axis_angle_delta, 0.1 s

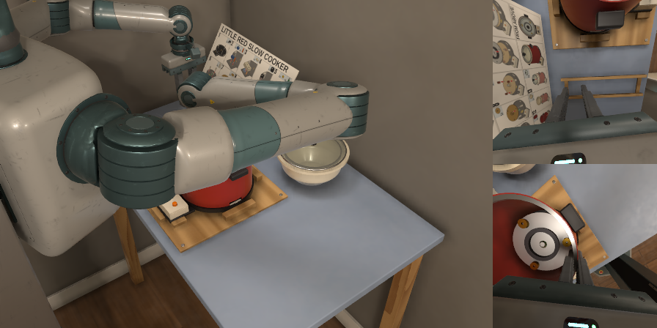R 440 -16 136, 0 0 -100, -89 -45 0, 7. L 685 253 148, 0 0 -100, -97 24 0, 32. Base. Camera -251 -666 961, 62 46 -64, 58 -81 -2

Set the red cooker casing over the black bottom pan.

right position: -0.1 0.3 0.1; rotation: 0.21 -0.95 -0.23 1.5; gripper: 0.0
left position: 0.0 0.0 0.0; rotation: 1.00 -0.03 -0.05 0.1
base: 0.0 0.0 0.0
